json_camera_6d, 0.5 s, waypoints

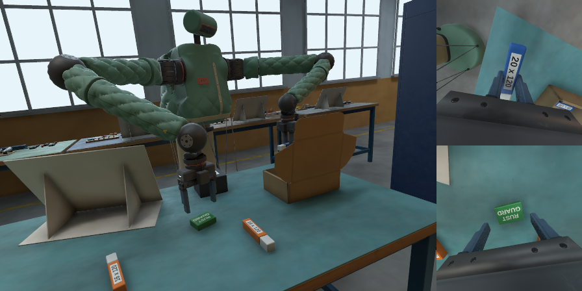R -55 180 726, 10 97 23, 80 -21 56, 86. L 356 -3 1174, 9 97 22, 51 15 -85, 25. Base. Camera 1203, -10 -97 -22
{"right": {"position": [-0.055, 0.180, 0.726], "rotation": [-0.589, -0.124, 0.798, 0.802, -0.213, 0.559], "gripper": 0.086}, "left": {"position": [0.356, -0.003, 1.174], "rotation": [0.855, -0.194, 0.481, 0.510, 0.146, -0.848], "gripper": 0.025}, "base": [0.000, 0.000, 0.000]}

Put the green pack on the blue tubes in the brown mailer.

{"right": {"position": [-0.052, 0.179, 0.727], "rotation": [-0.589, -0.125, 0.798, 0.802, -0.212, 0.559], "gripper": 0.086}, "left": {"position": [0.358, -0.004, 1.175], "rotation": [0.855, -0.192, 0.481, 0.510, 0.145, -0.848], "gripper": 0.000}, "base": [0.000, 0.000, 0.000]}
